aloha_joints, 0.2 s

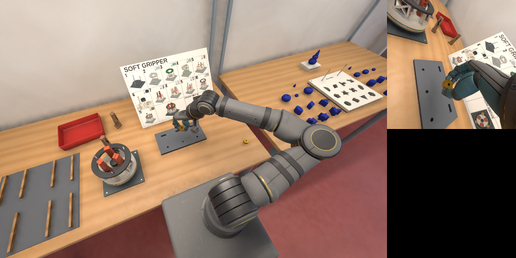R joints 90 75 102 133 -75 51 6, 411 19 107, 0 0 -100, 77 63 0, 18, tips 12 23 104, 21 54 105, 5 53 106. Torso joints 522. Base. Camera 7 130 662, 55 -22 -80, -38 -93 0
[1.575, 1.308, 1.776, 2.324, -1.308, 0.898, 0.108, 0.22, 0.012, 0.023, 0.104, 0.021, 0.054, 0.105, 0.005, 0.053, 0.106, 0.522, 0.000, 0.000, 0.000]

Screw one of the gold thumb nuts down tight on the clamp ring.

[1.371, 1.254, 1.831, 2.301, -1.279, 0.904, 0.192, 0.04, 0.013, 0.036, 0.100, 0.020, 0.048, 0.103, 0.005, 0.045, 0.103, 0.523, 0.000, 0.000, 0.000]
